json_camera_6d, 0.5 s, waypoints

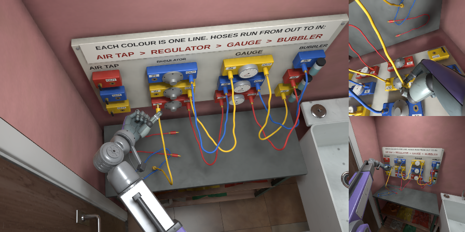R -54 -5 980, 74 -63 22, -31 -2 95, 0, tips 15 35 122, 17 58 122, 7 33 70, -8 29 64, -17 31 56. Base. Camera 1277, 0 -40 -92
{"arm": {"position": [-0.054, -0.005, 0.980], "rotation": [0.595, 0.776, 0.210, -0.305, -0.023, 0.952], "gripper": 0.000, "thumb": [0.015, 0.035, 0.122], "index": [0.017, 0.058, 0.122], "middle": [0.007, 0.033, 0.070], "ring": [-0.008, 0.029, 0.064], "little": [-0.017, 0.031, 0.056]}, "base": [0.000, 0.000, 0.000]}

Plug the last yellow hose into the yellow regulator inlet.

{"arm": {"position": [-0.054, -0.028, 1.027], "rotation": [0.720, 0.691, -0.066, -0.214, 0.311, 0.926], "gripper": 0.001, "thumb": [0.022, 0.065, 0.106], "index": [0.021, 0.029, 0.108], "middle": [0.007, 0.033, 0.070], "ring": [-0.008, 0.029, 0.063], "little": [-0.017, 0.031, 0.057]}, "base": [0.000, 0.000, 0.000]}
